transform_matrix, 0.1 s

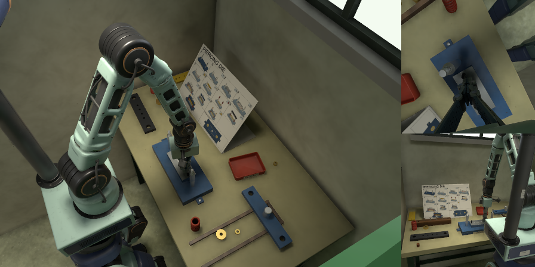R 345 42 68, 1 0 -100, -96 27 -1, 0. Base. Camera 91 -506 1099, 30 52 -80, 88 -48 2
matrix: -0.267 -0.964 0.006 0.345 -0.964 0.267 -0.002 0.042 0.001 -0.007 -1.000 0.068; gripper: 0.000
base: 0.000 0.000 0.000

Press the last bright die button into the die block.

matrix: -0.267 -0.964 0.001 0.343 -0.964 0.267 -0.003 0.042 0.002 -0.001 -1.000 0.055
